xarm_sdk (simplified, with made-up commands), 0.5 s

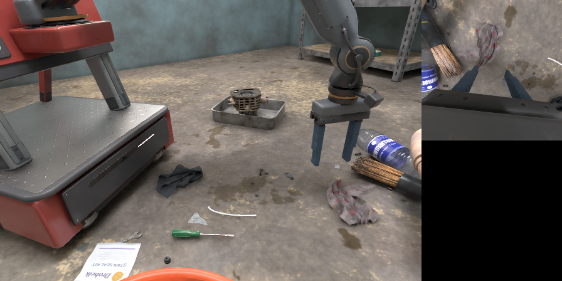R 831 178 112, -1 1 -100, -86 -51 0, 78. Camera 781 -487 509, -36 80 -47, 92 38 -7
arm.set_servo_cartesian([830.9, 177.5, 112.2, 179.9, 0.8, -59.0])
arm.set_gripper_position(520)

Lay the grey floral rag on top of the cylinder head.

arm.set_servo_cartesian([870.9, 117.5, 102.0, 180.4, 0.2, -67.4])
arm.set_gripper_position(519)
